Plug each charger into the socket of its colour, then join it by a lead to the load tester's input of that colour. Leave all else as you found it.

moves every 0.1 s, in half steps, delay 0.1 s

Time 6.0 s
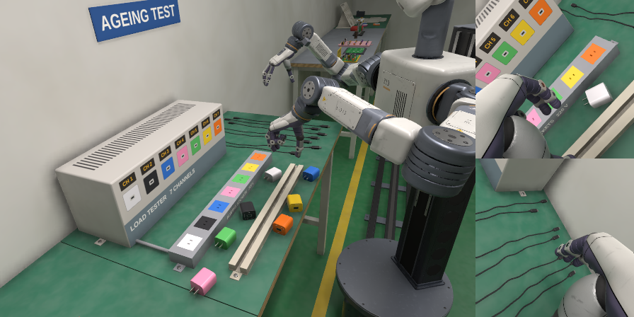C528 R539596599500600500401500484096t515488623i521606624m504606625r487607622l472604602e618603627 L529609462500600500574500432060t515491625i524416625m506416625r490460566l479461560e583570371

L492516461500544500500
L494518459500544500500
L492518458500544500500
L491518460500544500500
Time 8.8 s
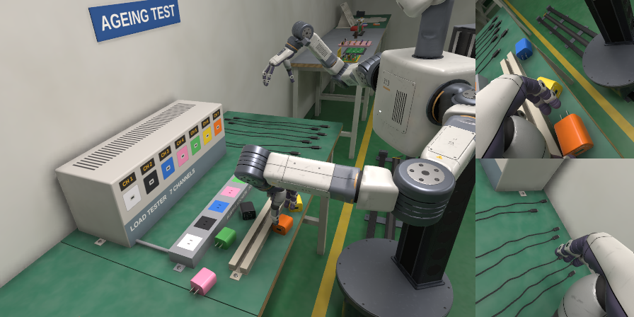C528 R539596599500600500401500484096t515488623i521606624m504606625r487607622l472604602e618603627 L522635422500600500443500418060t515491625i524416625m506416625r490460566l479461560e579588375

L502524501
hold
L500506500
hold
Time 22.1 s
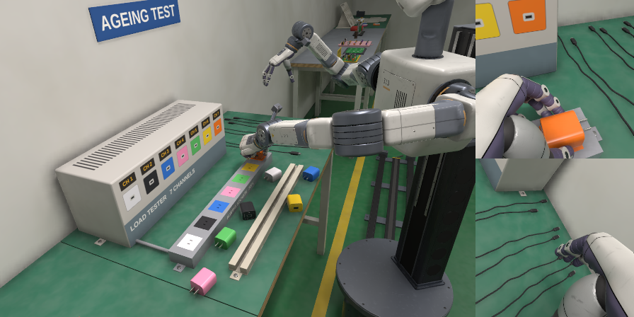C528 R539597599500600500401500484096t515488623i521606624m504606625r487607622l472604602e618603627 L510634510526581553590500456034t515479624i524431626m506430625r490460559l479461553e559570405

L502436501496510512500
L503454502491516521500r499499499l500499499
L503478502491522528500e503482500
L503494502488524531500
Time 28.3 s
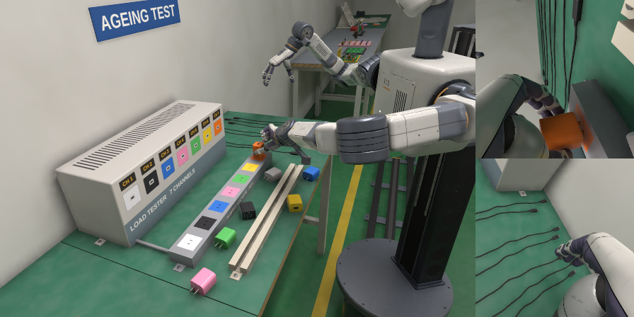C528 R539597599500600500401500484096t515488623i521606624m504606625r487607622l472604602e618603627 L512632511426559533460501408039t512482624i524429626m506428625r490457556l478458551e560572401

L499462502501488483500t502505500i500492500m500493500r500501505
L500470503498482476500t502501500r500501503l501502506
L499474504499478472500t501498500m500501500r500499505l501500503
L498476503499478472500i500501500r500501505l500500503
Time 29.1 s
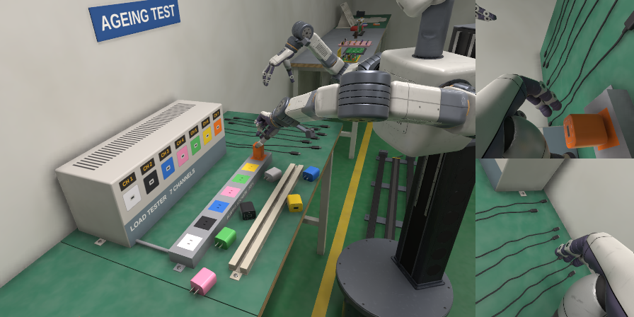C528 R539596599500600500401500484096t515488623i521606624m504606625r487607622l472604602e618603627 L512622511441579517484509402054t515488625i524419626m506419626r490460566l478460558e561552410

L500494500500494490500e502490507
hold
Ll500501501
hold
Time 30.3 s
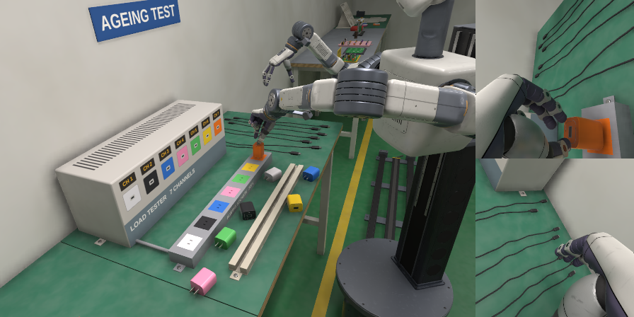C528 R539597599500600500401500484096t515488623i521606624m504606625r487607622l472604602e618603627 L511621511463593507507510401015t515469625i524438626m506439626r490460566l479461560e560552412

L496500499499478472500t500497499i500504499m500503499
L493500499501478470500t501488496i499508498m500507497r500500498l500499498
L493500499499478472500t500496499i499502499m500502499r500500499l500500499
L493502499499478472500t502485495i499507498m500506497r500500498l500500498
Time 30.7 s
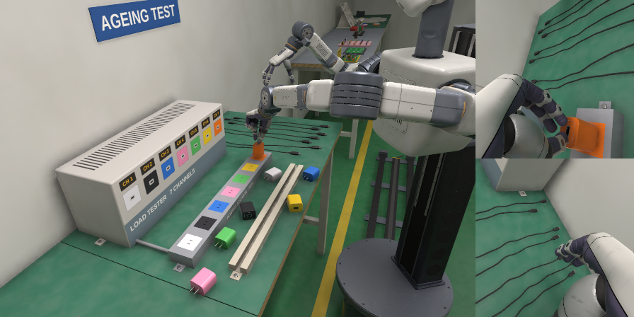C528 R539597599500600500401500484096t515488623i521606624m504606625r487607622l472604602e618603627 L511621511481598502524507403001t515460622i523445624m506445624r490460565l478461559e559554414

L496500499498480473500t500503501i500499501m500499501r500500501l501500501
L496502499499484479500t501494498i500503499m500503499r500499499l501500499e497500513
L497502498500488484500t499508503i501496501m500495502r500500501l500500501
L497510498m500496502r500500501l500500501
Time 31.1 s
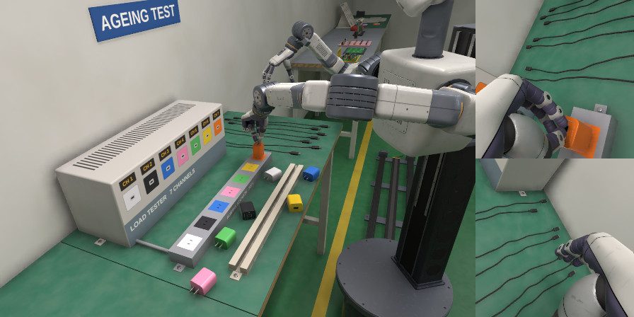C528 R539597599500600500401500484096t515488623i521606624m504606625r487607622l472604602e618603627 L511622511497600500536501407000t516457621i523446624m506446623r490460565l479461558e558556417

L500518500501496496500
L500522500
L500524500500500500500
L500530500t500501500
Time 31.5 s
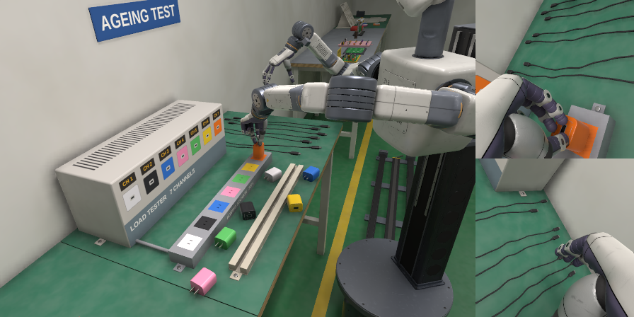C528 R539596598500600500401500484096t515488623i521606624m504606625r487607622l472604602e618603627 L511624511500600501539501408007t515465624i524442625m506443625r490460566l479461560e557557418

L500538500
L497544500i500498501m501497501
L497550500t500498500
L498546499
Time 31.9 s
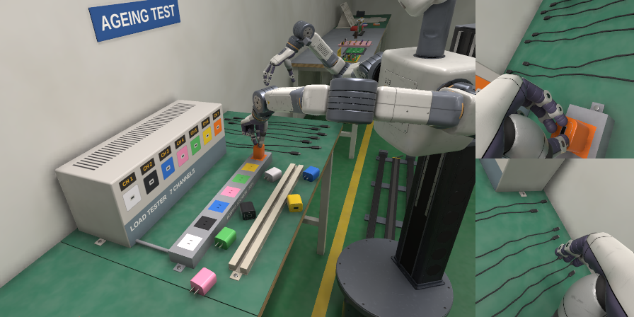C528 R540596598500600500401500484096t515488623i521606624m504606625r487607622l472604602e618603627 L511625511499600501539501408007t515465624i524443625m506443625r490460566l479461560e557558418

Li500499500
Lt501494499i499503499m499504499r500500499l500500499
Lt502489497i499506498m499506498r500500497l500500497
Lt502486496i499507498m499507497l501500497
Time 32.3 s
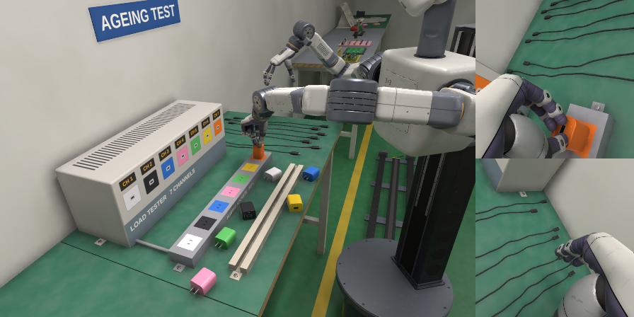C528 R540596598500600500401500484096t515488623i521606624m504606625r487607622l472604602e618603627 L511625511499600501539501408007t514464624i523442625m506443625r490460566l479461559e557559418

L499530502t502491497i500503499m500502499l501500499
L498502506t501507501i501487502m500487502r500500501e502494501
L501476496500502500500t501525503i501475503m501474503r500500502l500500502e507478491
L511456473499506504500t500530502i501471502m500472502
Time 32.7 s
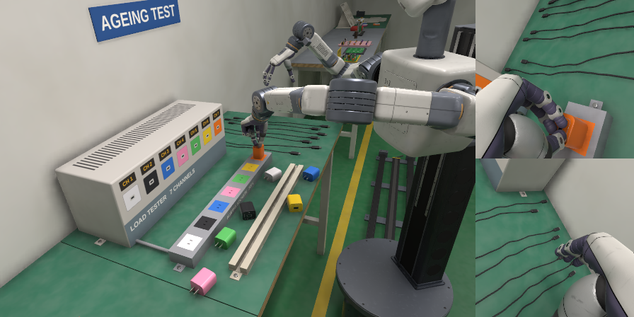C528 R539597598500600500401500484096t515488623i521606624m504606625r487607622l472604602e618603627 L511625510500600500538499408006t515463623i523442624m506440624r490460564l479461557e557558418

L525456436501510508500i500479500m500480500r500500502l500500502
L538480406500516513500
L542506388499518512500e544496392
L542514385497520513500
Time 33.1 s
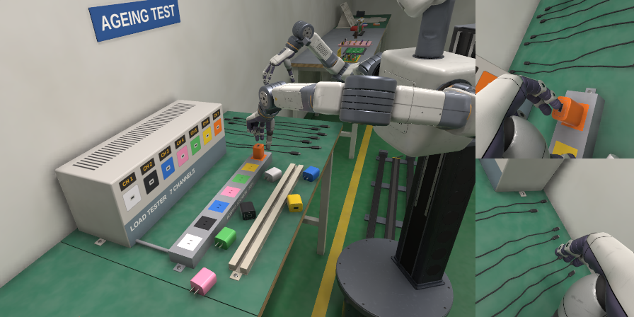C528 R539596598500600500401500484096t515488623i521606624m504606625r487607622l472604602e618603627 L516619497494600499531501405058t514489624i524416626m506416625r490460566l479461560e561554406

L543514386496520512500
L546514383496520512500e564520395
L546516383496518512500
L544516382497518513500
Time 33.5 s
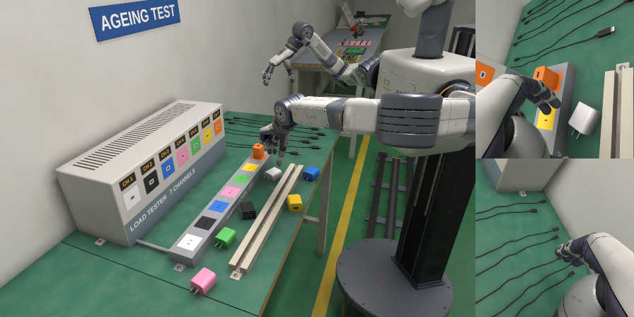C528 R539596599500600500401500484096t515488623i521606624m504606625r487607622l472604602e618603627 L524622474485599499518501402060t514490624i524415625m506415625r490460566l479461560e572556385

L543516386497520513500
L543516386497520510500e591532419
L537522404497516508500
L525534436498510506500
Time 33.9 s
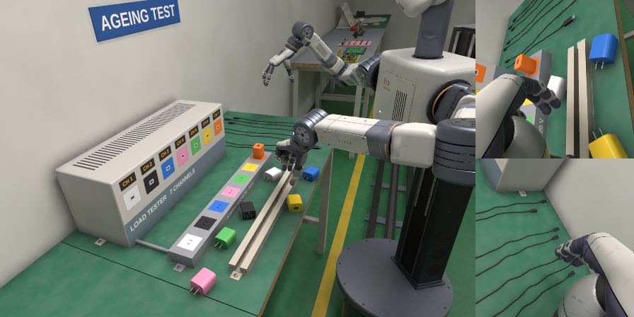C528 R539596598500600500401500484096t515488623i521606624m504606625r487607622l472604602e618603627 L532625452476597500506501400060t514490624i524415625m506415625r490460566l479461560e589563367

L513536467
L504524488499502502500
hold
hold
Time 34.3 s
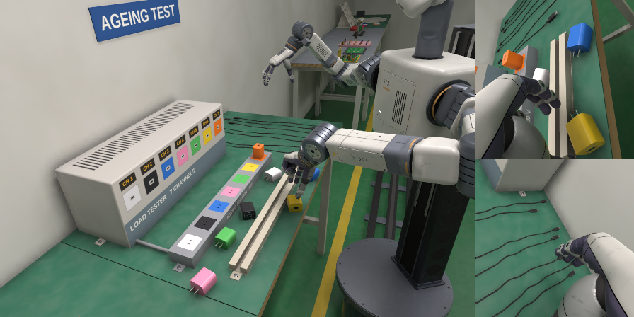C528 R539596599500600500401500484096t515488623i521606624m504606625r487607622l472604602e618603627 L534630446474597500502500400060t514490624i524415625m506415625r490460566l479461560e597567361

hold
L498516499498500499500
L497532498
L498542499
L498540499
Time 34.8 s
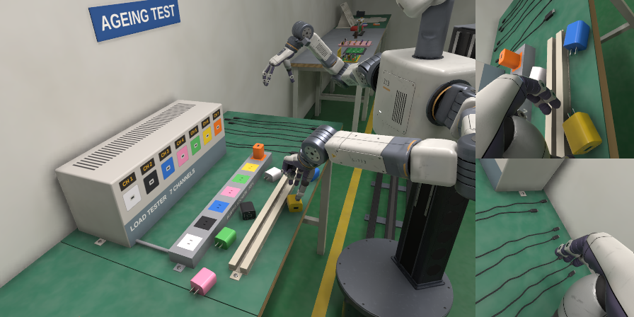C528 R539596599500600500401500484096t515488623i521606624m504606625r487607622l472604602e618603627 L534632446474597499502500400060t514490624i524415625m506415625r490460566l479461560e596568362

L500532500
L500522500
L500512500
hold
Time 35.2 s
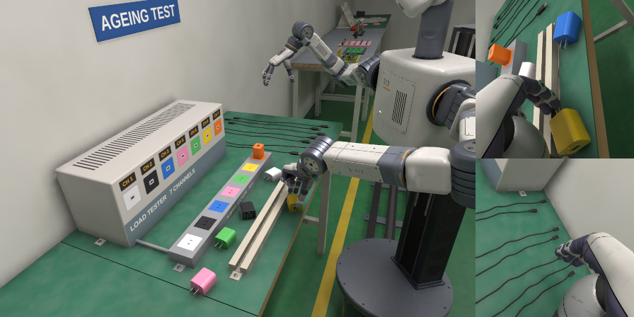C528 R539596599500600500401500484096t515488623i521606624m504606625r487607622l472604602e618603627 L534639445474597499502500400060t514490624i524415625m506415625r490460566l479461560e595571362

hold
hold
Lt501494500i500505500m500505500
hold
Lt500494500i500505500m500505500
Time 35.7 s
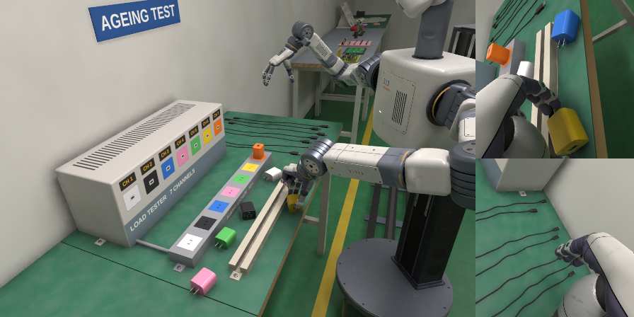C528 R539597599500600500401500484096t515488623i521606624m504606625r487607622l472604602e618603627 L534640445474597499502500400055t515488624i524418625m506417625r490460566l479461560e595571362

Lt500496500i500505500m500505500
Lt500496500i500505500m500505500
Li500505500m500505500
Lt500497500i500505500m500505500
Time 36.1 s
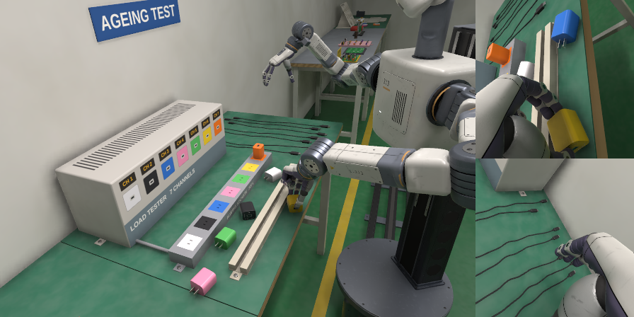C528 R539597599500600500401500484096t515488623i521606624m504606625r487607622l472604602e618603627 L534640445474597499502500400044t515483624i524423626m506423625r490460566l479461560e595571362

Li500501500m500501500
Lt500490499i500504499m500503499r500500498l500500498
Lt501483497i499506499m500506498r500500497
Lt501483497i499508499m500507498l501500497
Lt502482497i499510499m500509498r500500497
Li499510498r500500497l501499497
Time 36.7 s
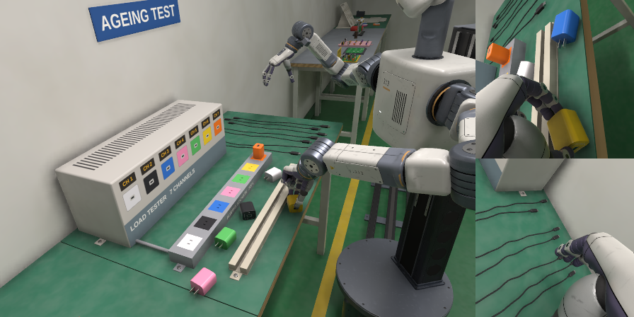C528 R539597599500600500401500484096t515488623i521606624m504606625r487607622l472604602e618603627 L534640445474597499502500400041t515481624i524425625m506425625r490460564l479461558e595571362

Lm500510498
Lr500500497l500500498
Lt501482496r500500497l500500498
L500492500
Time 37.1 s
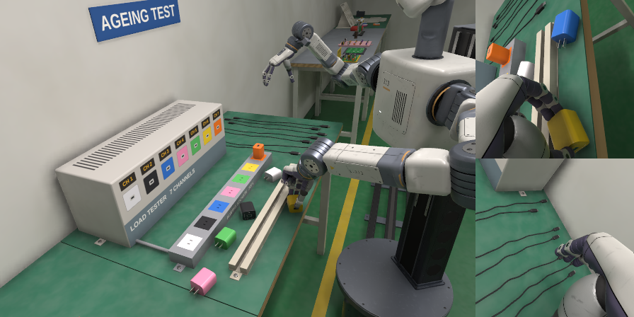C528 R539597599500600500401500484096t515488623i521606624m504606625r487607622l472604602e618603627 L534640445474597499502500400041t515482625i523426625m507426625r491460561l479460555e595571362

L500474500m499508497r499499497l500500498e502482501
L497450508
L487434520
L473438545500498500500m500508498r500499499l500499499
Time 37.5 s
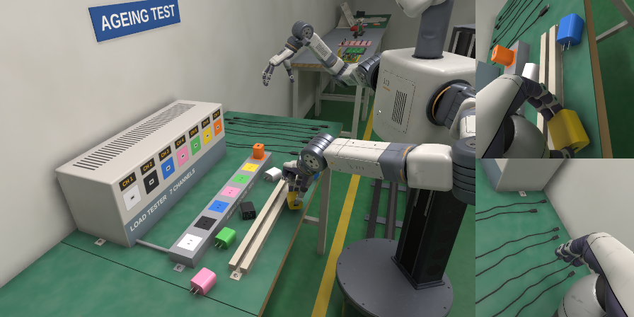C528 R539596598500600500401500484096t515488623i521606624m504606625r487607622l472604602e618603627 L534635446474597499502500400041t515482624i523426625m506426625r490460558l479460552e595569362

L452458571
L440476593500496500500e415474570
L434486601500496500500r500498499l500499499e413472582
L434486601502494501500e418476588
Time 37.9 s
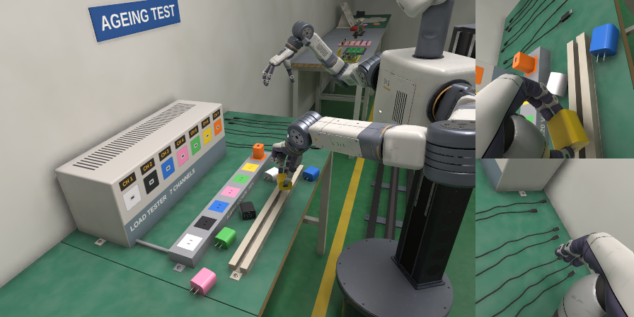C528 R539596598500600500401500484096t515488623i521606624m504606625r487607622l472604602e618603627 L526626458475597499504499400041t515481624i523426625m506425625r490459557l478459552e584564370

L435484599e425486589
L435484599502496501500e433494589
L436486598502496501500e439496594
L441496591502496501500
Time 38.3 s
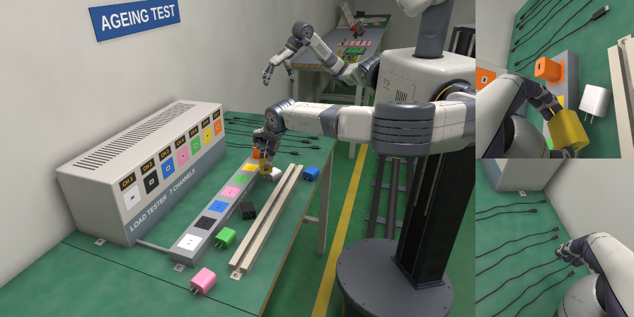C528 R539596599500600500401500484096t515488623i521606624m504606625r487607622l472604602e618603627 L515624475475597498506500400041t515481624i523426625m506425625r490457556l478458551e569560388

L452512574499496502500
L469530549
L486540522
L496540505502500501500
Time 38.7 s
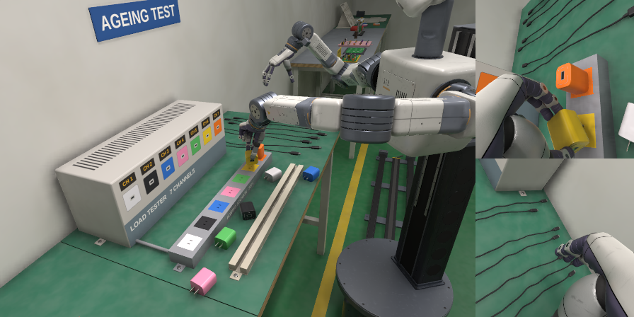C528 R539597599500600500401500484096t515488623i521606624m504606625r487607622l472604602e618603627 L503625492475597497509499400041t515481624i523426625m506425625r490457556l478458551e561562403

L500530497
L500518497
L500508500
hold
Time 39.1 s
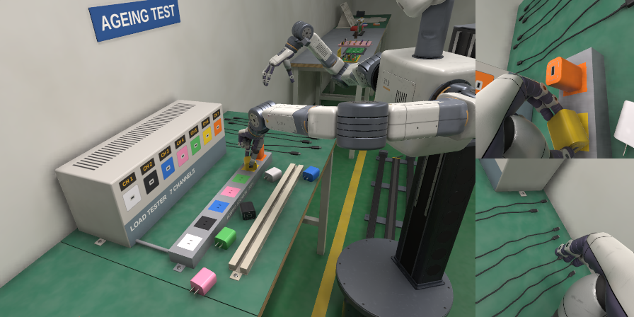C528 R539596598500600500401500484096t515488623i521606624m504606625r487607622l472604602e618603627 L503631493474597498509500400041t515481624i523426625m506425625r490457556l478458551e560566404

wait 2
Lt501491499i500504500m500504499
Lt501500500i500500501m500501500
Lt500502500i500498500m500498500
Lt500504500i500496500m500496500
Lt500509500i500491499m500490500r500501502l500501501
Li500490500m500492500r500503503l501503503
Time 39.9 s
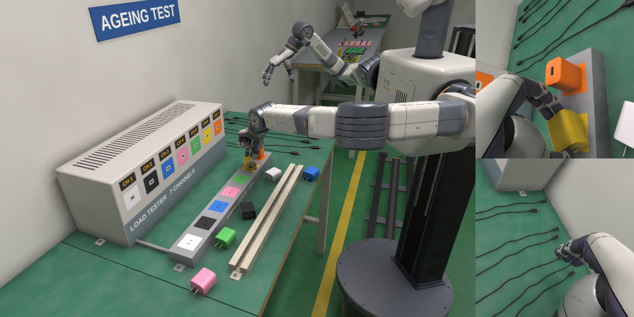C528 R539597599500600500401500484096t515488623i521606624m504606625r487607622l472604602e618603627 L503631493474597498509500400045t515484624i523424626m506423625r490457556l478458551e560566404

Lt500505500i500491499r500502506l501502505
Li500496500m500499500r500501504
L500500500i500501500l500500503
Lr500499504l500499503
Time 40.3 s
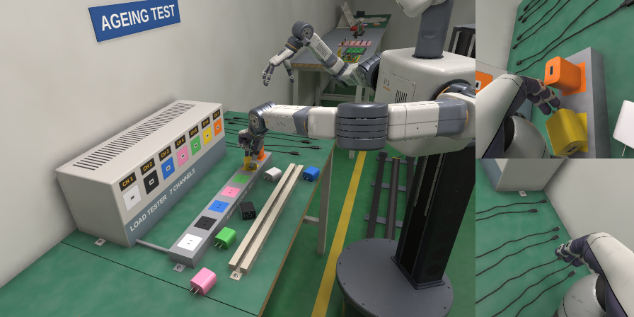C528 R539597599500600500401500484096t515488623i521606624m504606625r487607622l472604602e618603627 L503631493474597498509500400062t514491624i523413625m506415625r490459561l479461555e560566404

hold
Lr500500502l500500502
Lr500500502
Lr500501501l500500501
Ll501500501
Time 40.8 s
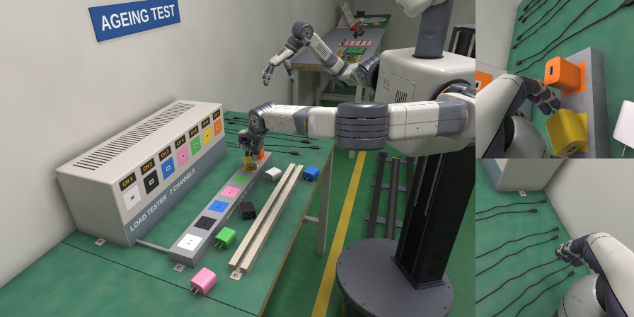C528 R539597599500600500401500484096t515488623i521606624m504606625r487607622l472604602e618603627 L503631493474597498509500400060t514491624i523415625m506416625r490459565l478461559e560566404

L500496500r500501501
L500472500t501495500i500503500m500503500r499500500e503482500
L500446500501498498500t501497500e507466498
L502434504508488496500t501493500i500503500m500503500r500500499
L507438508515478491500t501500500i500501500m500501500r500500501
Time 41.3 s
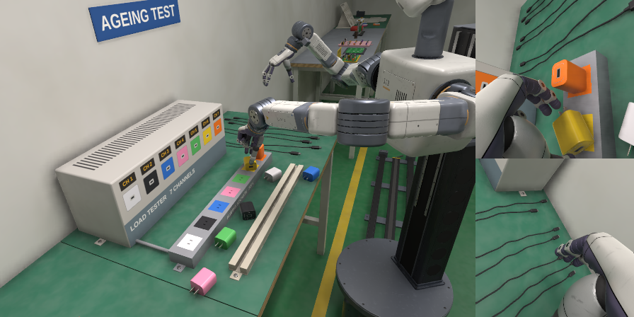C528 R539596599500600500401500484096t515488623i521606624m504606625r487607622l472604602e618603627 L503627493474597498509500400056t515488624i523417625m506418625r490460566l479461559e560563404

L508452509520472488500t500501500
L507464511522470484500
L507472511522468484500
L505474509524468486500e513472490
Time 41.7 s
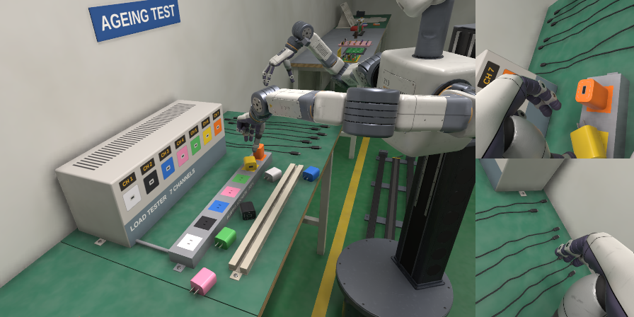C528 R539597599500600500401500484096t515488623i521606624m504606625r487607622l472604602e618603627 L505617495482598506526510404054t515488624i523418625m506419625r490460566l479461559e562558402

L507478508524468486500
L505480507524468486500
L503484502522468484500
L502488501522468484500
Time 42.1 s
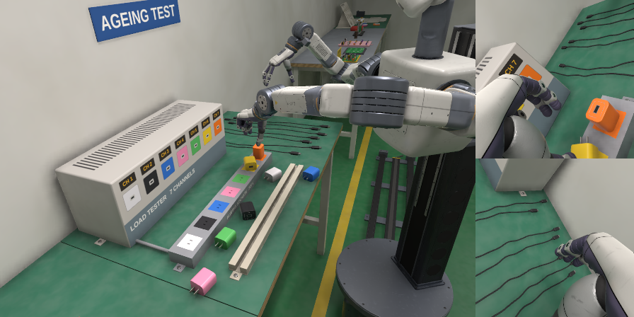C528 R539597599500600500401500484096t515488623i521606624m504606625r487607622l472604602e618603627 L506612497489598518548521415055t515488624i523418625m506419625r490460567l479461559e565552400

L500492500522466484500
L498496499522468484500e518440519
L498498499520472488500e516440525
L498498499519474489500e513450525
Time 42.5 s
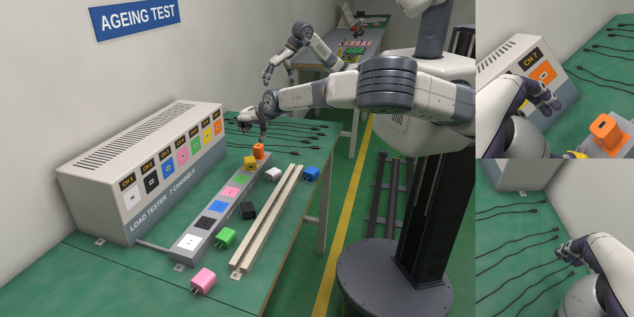C528 R539596599500600500401500484096t515488623i521606624m504606625r487607622l472604602e618603627 L506610498493595531568527432055t515488624i523418625m506419625r490460567l479461559e568544401

L501500498517476488500
L500502497518474486500
L498506493521470486500
L496508489524466486500
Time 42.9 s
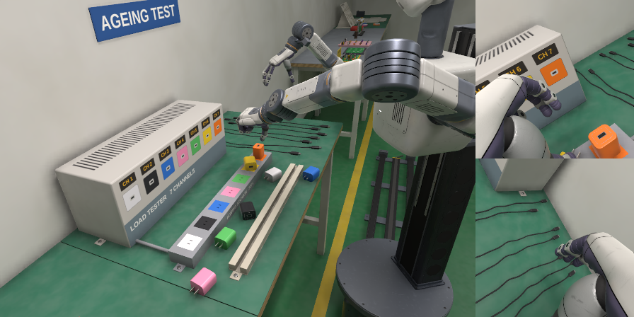C528 R539597599500600500401500484096t515488623i521606624m504606625r487607622l472604602e618603627 L506610498495591541580528447055t515488624i523418625m506419625r490460567l479461559e569542401

L496512489524466486500
L497516488524466486500
L498520486524468486500
L498526483524468486500e504578475
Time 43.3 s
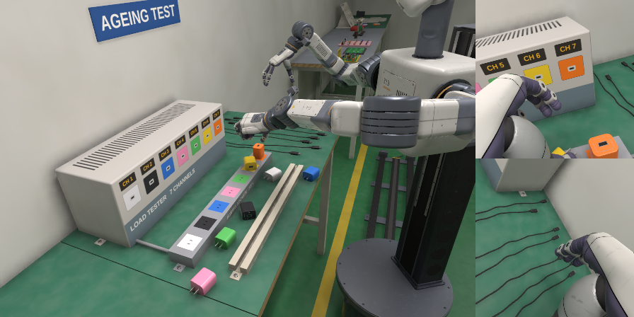C528 R539596599500600500401500484096t515488623i521606624m504606625r487607622l472604602e618603627 L506612496492584553592526471055t515488624i523418625m506419625r490460567l479461559e567561390

L498530483522468484500e506570479
L499532482522468484500e505568484
L498534483521470486500e510566485
L497542488517476491500e507564495
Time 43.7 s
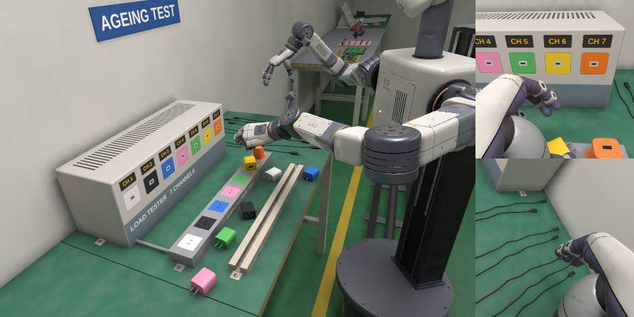C528 R539597599500600500401500484096t515488623i521606624m504606625r487607622l472604602e618603627 L505617493488576564598519496055t515488624i523418625m506419625r490460567l479461559e569575386

L496544492511486493500
L498532496505494497500
hold
hold
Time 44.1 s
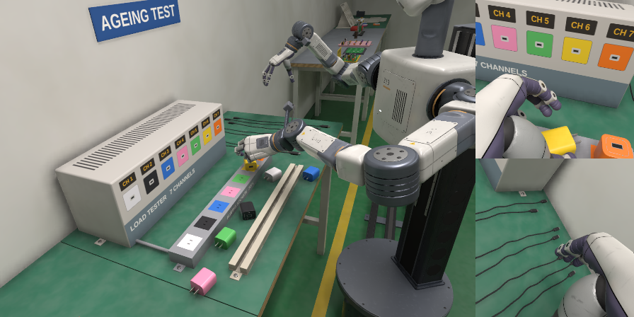C528 R539596599500600500401500484096t515488623i521606624m504606625r487607622l472604602e619603627 L504624491484571568599514509055t515488624i523418625m506419625r490460567l479461559e570585385

L499502502
L497516500500498500500
L494532501500496500500
L494540501
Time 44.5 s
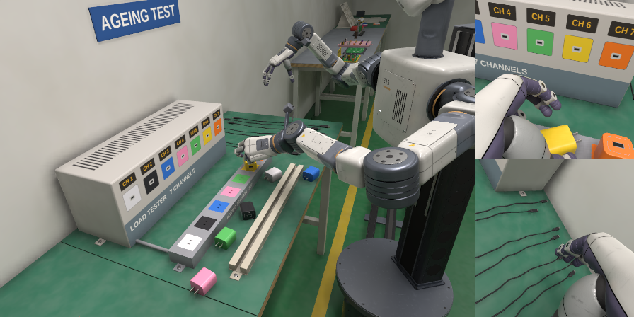C528 R539597599500600500401500484096t515488623i521606624m504606625r487607622l472604602e619603627 L504625492484571569599514509055t515488624i523418625m506419625r490460567l479461559e570587385

L494538501
L496532499
L497524500
L498514499
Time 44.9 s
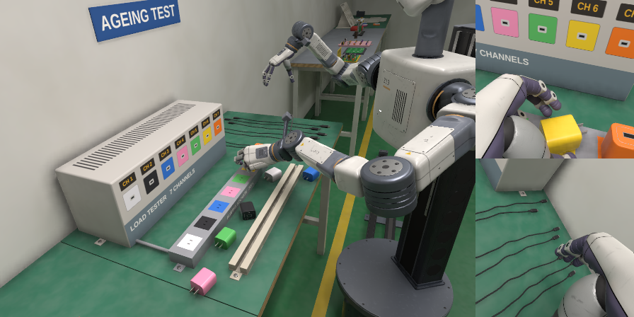C528 R539597599500600500401500484096t515488623i521606624m504606625r487607622l472604602e619603627 L503633492483571568598514511055t515488624i523418625m506419625r490460567l479461559e570593386

L500506500
hold
hold
Lt500495500i500505500m500505500
hold
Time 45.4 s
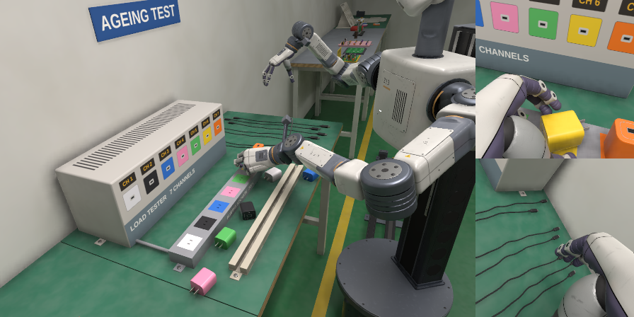C528 R539597599500600500401500484096t515488623i521606624m504606625r487607622l472604602e619603627 L503634491483571568598514511055t515488624i523418625m506419625r490460567l479461559e570594386

Li500505500m500505500
Lt500496500i500505500m500505500
Lt500496500i500505500m500505500
Lt500496500i500505500m500505500
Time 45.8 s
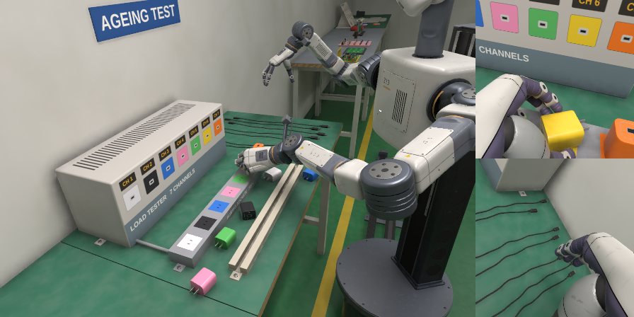C528 R539597599500600500401500484096t515488623i521606624m504606625r487607622l472604602e619603627 L503634491483571568598514511044t515483624i523424625m506424625r490460567l479461559e570594387

Lt500496500i500505500m500505500
Lt500501500i500505500m500505500
Lt500494499i500502499m500502499r500500499
Lt501482496i499507498m500507497r500500497l500500498
Lt502469491i499511496m500511495
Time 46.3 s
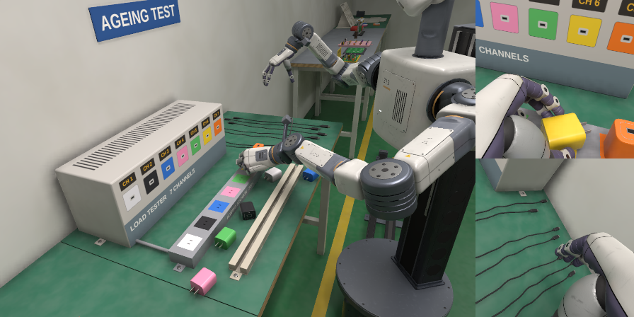C528 R539597599500600500401500484096t515488623i521606624m504606625r487607622l472604602e619603627 L503634491483571568598514511037t515482625i524430626m506430626r490460566l479461559e570594387

Lt503468490i498514496m500514495r500500497l501500497
Li498516496m499515494r500500497
Lm499515495r500500497l501499498
Lr500500497l500500498
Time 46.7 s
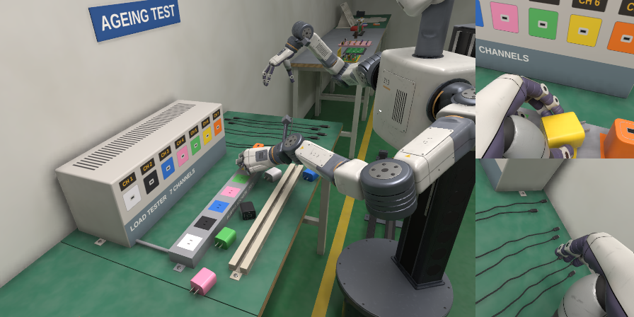C528 R539597599500600500401500484096t515488623i521606624m504606625r487607622l472604602e619603627 L503634491483571568598514511034t516478624i523429625m507430625r490460563l479460557e570594387

Lr500500497l500500498
hold
Lr500499497l500499498
L502490501e496484499
L504472501
